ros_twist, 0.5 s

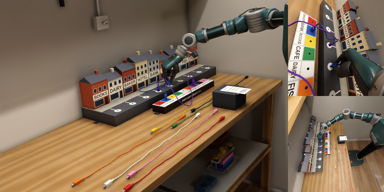R 734 -143 78, 20 -14 -97, 56 83 -1, 0, tips 14 45 121, 15 64 127, 7 46 64, -10 43 56, -22 42 51. Base. Camera -220 1153 550, 62 -71 -32, -77 -64 -8

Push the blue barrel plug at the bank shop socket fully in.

twist: {linear: {x: -0.005, y: -0.009, z: 0.004}, angular: {x: 0.02, y: -0.07, z: 0.00}}
gripper: {position: 0.000}
thumb: {thumb_x: -0.004, thumb_y: -0.010, thumb_z: 0.012}
index: {index_x: -0.004, index_y: 0.011, index_z: 0.014}
middle: {middle_x: 0.000, middle_y: 0.000, middle_z: 0.000}
ring: {ring_x: 0.000, ring_y: 0.000, ring_z: 0.000}
little: {little_x: 0.000, little_y: 0.000, little_z: 0.000}
cmd_vel: {linear: {x: 0.000, y: 0.000}, angular: {z: 0.002}}
